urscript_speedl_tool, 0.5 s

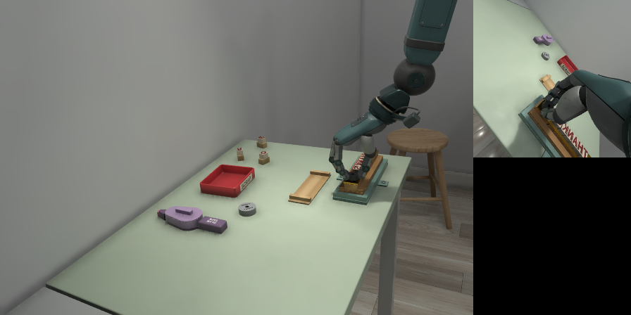R 215 411 835, 0 100 0, -97 0 26, 16, tips 15 29 124, 22 59 125, 4 61 125. Base. Camera 473, -4 39 92, 100 10 0

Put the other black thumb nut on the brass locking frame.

speedl(in_tool([0.000, 0.001, 0.001, 0.00, 0.00, 0.00]), a=5)
rq_move(163)
set_thumb([-0.004, -0.061, 0.012])
set_index([0.003, 0.050, 0.008])
set_middle([-0.001, 0.038, 0.006])
set_base([0.000, 0.000, 0.000])
